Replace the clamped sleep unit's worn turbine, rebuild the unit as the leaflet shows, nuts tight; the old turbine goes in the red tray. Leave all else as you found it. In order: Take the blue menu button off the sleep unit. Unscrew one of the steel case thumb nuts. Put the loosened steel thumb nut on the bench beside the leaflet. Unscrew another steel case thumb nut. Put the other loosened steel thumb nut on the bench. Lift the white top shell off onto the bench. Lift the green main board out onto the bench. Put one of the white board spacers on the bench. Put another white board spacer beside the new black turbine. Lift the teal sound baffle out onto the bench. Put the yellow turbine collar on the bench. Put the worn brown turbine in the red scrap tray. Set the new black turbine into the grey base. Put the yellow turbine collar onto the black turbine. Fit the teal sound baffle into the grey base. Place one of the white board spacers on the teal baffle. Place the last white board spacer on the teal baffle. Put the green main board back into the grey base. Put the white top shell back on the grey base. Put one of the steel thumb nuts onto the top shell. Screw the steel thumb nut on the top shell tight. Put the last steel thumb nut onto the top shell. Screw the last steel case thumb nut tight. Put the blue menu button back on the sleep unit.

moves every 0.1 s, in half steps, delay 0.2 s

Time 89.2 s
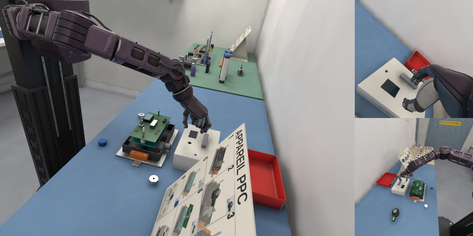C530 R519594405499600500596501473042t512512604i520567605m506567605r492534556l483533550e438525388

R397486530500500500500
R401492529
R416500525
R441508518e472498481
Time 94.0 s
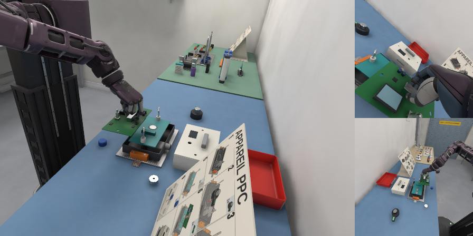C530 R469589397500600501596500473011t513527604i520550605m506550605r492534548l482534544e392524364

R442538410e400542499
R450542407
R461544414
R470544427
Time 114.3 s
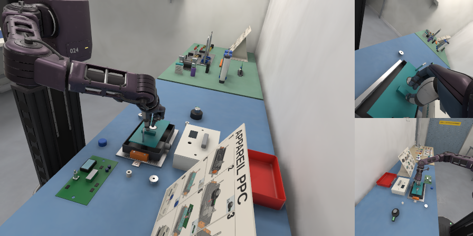C530 R487602408500600500526500597014t512526605i520552606m505553605r492534556l482533550e420543374

R500516503t501500500i500493500m500495500
R500512503t501505498i499496498m500499499
Rt502513496i498493497m500496498r500500499l500500499
R498500501t502521493i498492496m500495497r500500497l501500498
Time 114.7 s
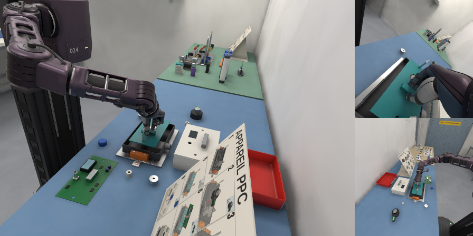C530 R487605408500600500526500597011t512525605i521548607m505549606r492534556l482533550e420545374

R498492501t502522492i498490496m500493497
R500480503l501500498
R500462503i497489495m499492496r500500498l501500498
R498446504r500500498
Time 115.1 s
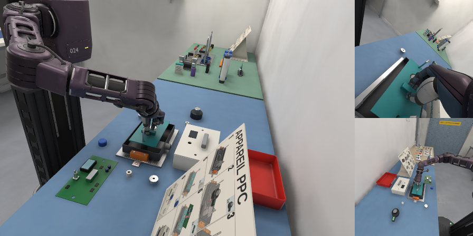C530 R487604408500600500526500597009t512528605i521549606m506549605r492534553l483533548e420544374

R498436504
R500434503i498489496r500500498l500500498e499464496
R500442503e500466497
R500452503
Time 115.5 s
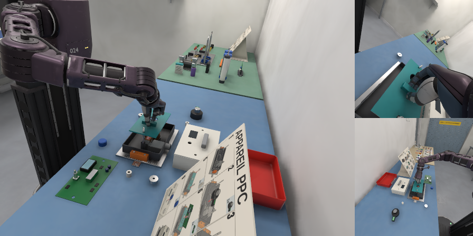C530 R487593408500600500526500597009t512528605i520549606m505549605r492534551l483533546e419539373

R500470503t503519493i497488496r500500498l500500498
hold
hold
hold
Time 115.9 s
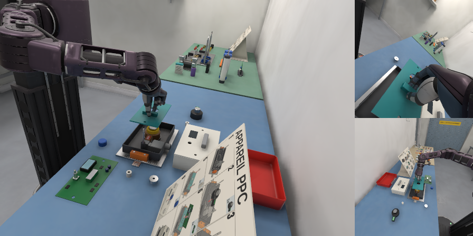C530 R487586408500600500526500597009t512528604i520549606m505550605r492533549l482533544e419535373

Ri498488495r500501499l500501499
R500494513
R505484529
R512480554
R520484584r499501500l500501500
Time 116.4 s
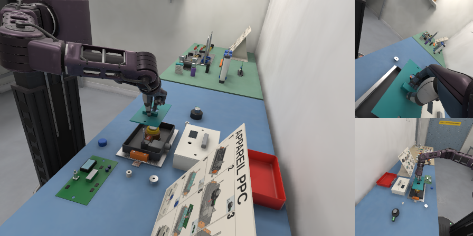C530 R487586409500600500526500597009t512528604i520549606m505550605r492534548l482534543e420535373

R524496606500502497500
R527504616
R529510617503502498500
R527514616503502498500r500501499
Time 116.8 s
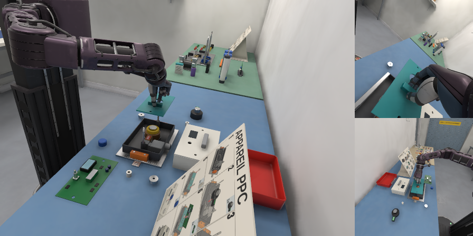C530 R491584426501600500527500596009t512528604i520549606m505550605r491535547l482535543e428534379

R527518616503504498500
R526522617e559488563
R526528611e557490570
R525534603500502497500e549504569
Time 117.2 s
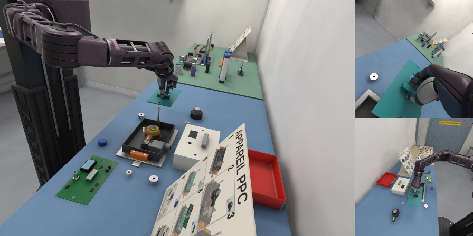C530 R497587448502600502528498596009t512528604i520549606m505550605r491536547l482535543e440535390

R519544579e535524554
R511552550e524532540
R503568523e511540524
R499588508e502554516
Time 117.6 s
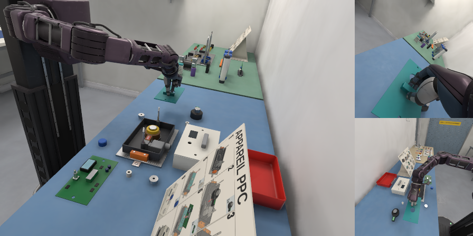C530 R502595467502600502529497596009t512528604i520549606m505550605r491536547l482535543e448538401

R498590501e497560512
R498580501e498550514
R498556501e497536510
R498536501
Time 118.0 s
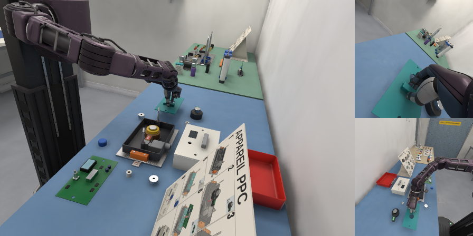C530 R502611468502600502529497596009t512528604i520549606m505550605r491536547l482535543e448549405

R500518503
R500508503
hold
R498500501
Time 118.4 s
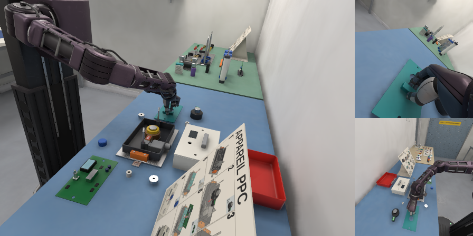C530 R502618468503600502529497596009t512528604i520549606m505549605r491536547l482535543e448552406

hold
Rt503515495i498491497m500493497
Rt501505499i499497499m500498499
Rt500499500i500501500m500501500
Rt500497500i500503500m500503500
Rt500495500i500505500m500505500
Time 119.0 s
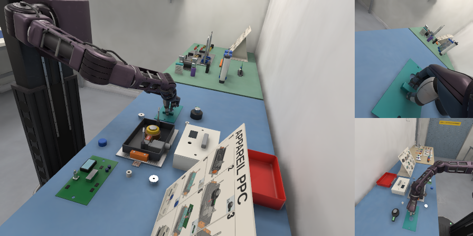C530 R502618468503600502529497596010t512527605i520549606m505550605r491536547l482535543e448552406

Rt501484500i501519499m500517500r500500503l501498502
Rt501469498i500527499m500526500r500499503l500498505
Rt502463496i499526499m500525500r500498506l500499504
Rt502467494r500500503l500500502
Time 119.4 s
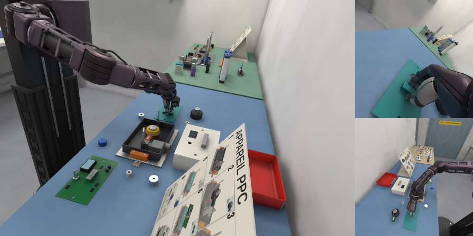C530 R502618468503600502529497596029t512519605i521560606m505561606r491536548l482534544e448552406

Rt501490498r500500503l501500501
Rt499506502i500501500r500500502l500500501
Rt499512504
R500496503r500500502l500500501
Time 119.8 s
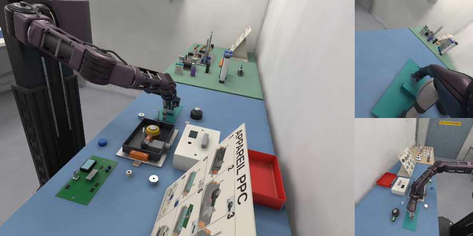C530 R502619468503600502529497596081t514487601i519581605m505581606r492535553l482533547e448553406

R500486503l501500501
R498474501t500502500r500500501l501500501
R497460500l500500501
R496452495500504500500r500499501l500500501
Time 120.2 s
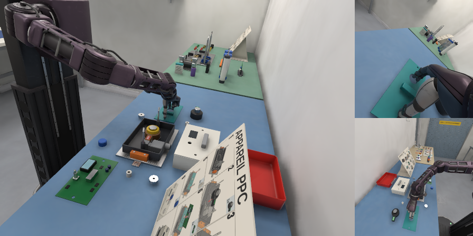C530 R502617468503600502529497596072t513497605i520581605m505581605r492535555l482533549e448551405

R491454476500520500500
R488460456500536500500e479434450
R484468441501550502500e477418452
R483472437501558502500e478412462
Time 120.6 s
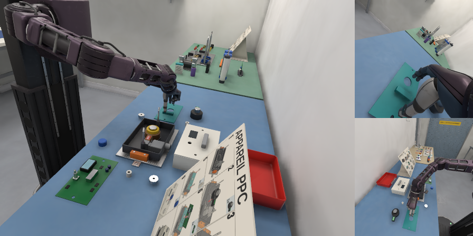C530 R501608465503600502537497593071t513498604i520581605m505581605r492534556l482533550e446542399

R482478435500560503500e474420467
R482480438500560503500
R482482438501562504500
R483484437501562502500
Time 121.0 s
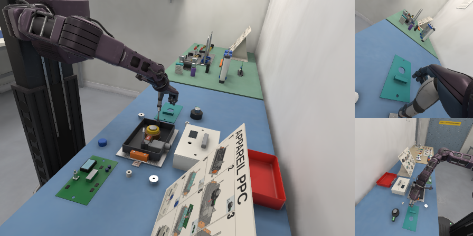C530 R498603452503600501569497572071t513498604i520581605m505581605r492534556l482533550e441527391

R485486436501562502500
R485488436500562503500
R485490438500562503500
R483492437498562501500e470504475
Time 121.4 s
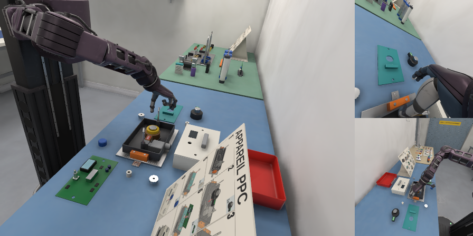C530 R495600439502600501593498537071t513498604i520581605m505581605r492534556l482533550e432530382

R483494437498562501500
R485498438500558503500
R486506447500548503500
R489512460498534501500
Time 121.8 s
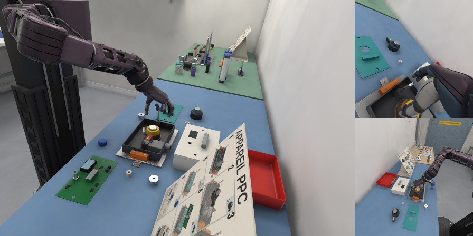C530 R492599426501600500600499495071t513498604i520581605m505581605r492534556l482533550e426532377

R493512478498518501500
R498506491
R500502500500502500500
R500500503
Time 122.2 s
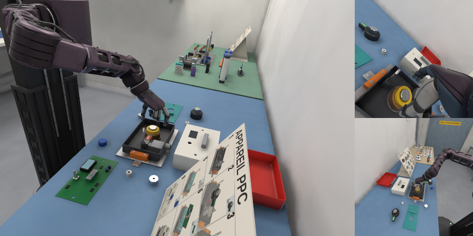C530 R490601418500600500597500475071t513498604i520581605m505581605r492534556l482533550e424534376

hold
hold
R500508503t500505500i500495500m500495500
R500518503
R500526503t500505500
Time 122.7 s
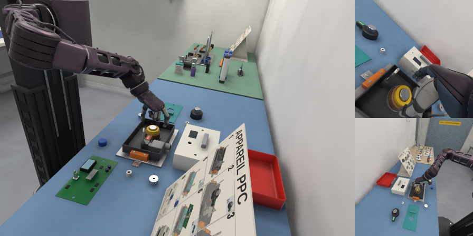C530 R490601418500600500597500474071t513498604i520581605m505581605r492534556l482533550e425534376

R498526501t500505500i500495500m500495500
R498526501t500505500i500495500m500495500
R498524501t500505500i500495500m500495500
R500514503t500505500i500495500m500495500
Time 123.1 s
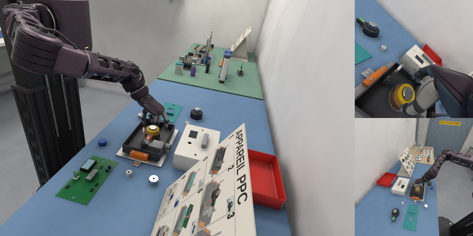C530 R490606418499600500597501474058t513504604i520574605m505575606r492534556l482533550e425538376

Rt500505500i500495500m500495500
Rt500504500i500495500m500495500
Rt500499500i500495500m500495500
Rt500499500i500495500m500495500
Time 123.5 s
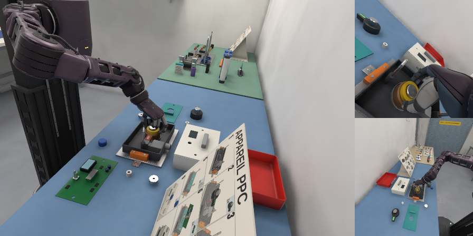C530 R490609418500600500597501474046t513510604i520568605m505569606r492534556l482533550e425539377

Ri500495500m500495500
Ri500495500m500494500
Rt500502500i500499500m500499500
Rt500511499i500497499m500497498r500500499
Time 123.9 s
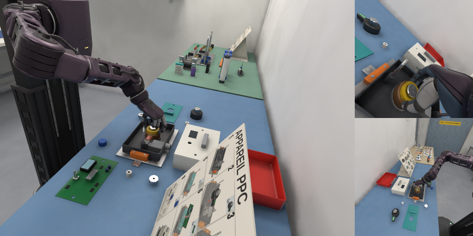C530 R490609418500600500597500474042t513508604i520563605m505563606r492534556l482533550e425539377

Rt501520497i499494498m500494497r500500497l500500498
R500488503t502524496i499490498m500490497l501500498e499488498
R500472503t502521496e498478497
R500448503t501515498i499492499m500491498r500500498l501501498e496464495
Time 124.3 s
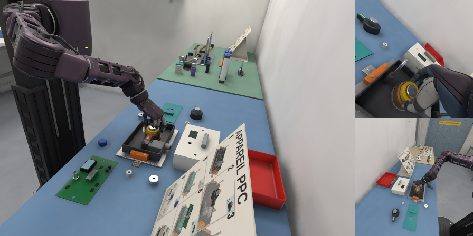C530 R490609418500600500597500474039t513511604i520562605m505563605r492534554l482533549e425539377

R498430501r500500498
R498420501r500500498l500500498
R498424497r500500498l500500498
R495444474e469460483
